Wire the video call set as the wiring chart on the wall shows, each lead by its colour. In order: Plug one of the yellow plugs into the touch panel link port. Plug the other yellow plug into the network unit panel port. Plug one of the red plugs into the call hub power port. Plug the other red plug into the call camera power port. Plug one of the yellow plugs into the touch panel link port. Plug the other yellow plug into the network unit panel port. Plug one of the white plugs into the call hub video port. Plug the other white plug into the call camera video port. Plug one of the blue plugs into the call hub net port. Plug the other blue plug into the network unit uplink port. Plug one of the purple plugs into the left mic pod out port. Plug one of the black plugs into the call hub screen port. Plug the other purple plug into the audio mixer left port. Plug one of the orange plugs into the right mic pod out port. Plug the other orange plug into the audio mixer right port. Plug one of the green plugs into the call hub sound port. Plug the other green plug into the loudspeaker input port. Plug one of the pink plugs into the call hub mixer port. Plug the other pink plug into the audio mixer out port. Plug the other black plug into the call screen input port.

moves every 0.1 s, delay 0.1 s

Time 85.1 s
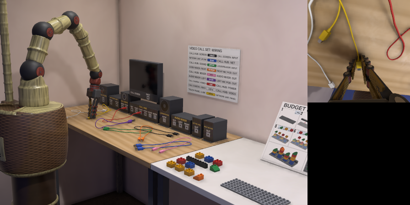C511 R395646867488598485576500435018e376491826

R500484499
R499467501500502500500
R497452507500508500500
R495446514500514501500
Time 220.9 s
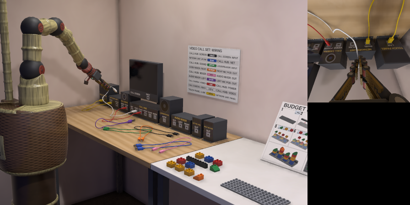C511 R417611931557569545439500579002e355500819

R503506501503500495500
R506515504506500491500
R506522505509500488500
R506522506510499487500
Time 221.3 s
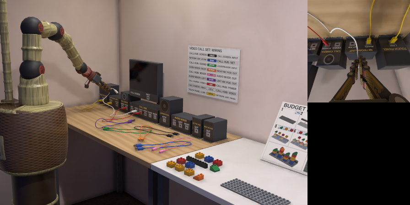C511 R419616933563561548439501579002e354507819

R504521504508499489500e500539505
R501518502506499493500e501524511
R500515500504499496500
R500513498e502515509
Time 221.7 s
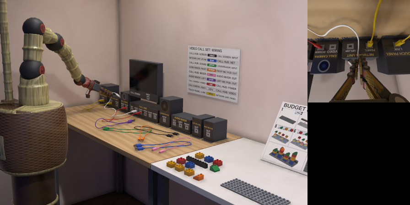C511 R420625935570547554438501579002e353522820

R500510498502500498500e503510510
R501510498e502509512
R500507498501500499500
hold
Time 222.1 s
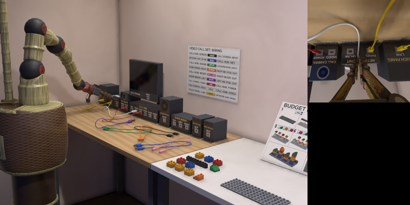C511 R420631935571544555438500579002e354526823

hold
hold
hold
hold
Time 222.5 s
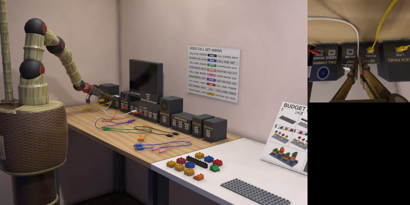C511 R420631935571544556438500579002e354527823

R500499500500500500516
R499498499
R493494494
R486488488
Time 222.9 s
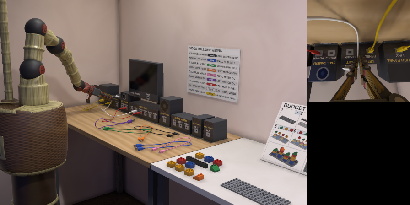C511 R420631935571544555438500579007e353527823

R482484484499500501500
R481481485497500504507
R482475486492500511500
R485469487487501517506
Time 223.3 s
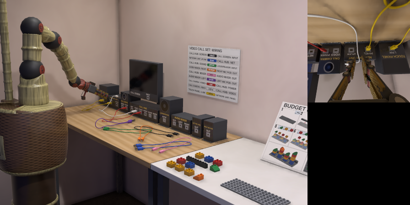C511 R412624928568549554438500578024e350519818

R491471493486502519500
R497479497487504518500
R500483500488505516500
R500483501489506516500
